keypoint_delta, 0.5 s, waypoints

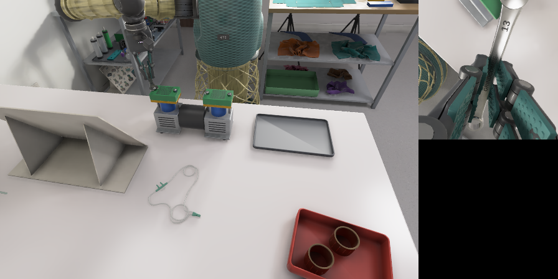R -246 423 779, -1 100 0, -94 -1 -35, 13. Base. Camera 603, -4 71 71, 100 5 0

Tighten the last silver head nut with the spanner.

R551499505490500486513501517 B500500500
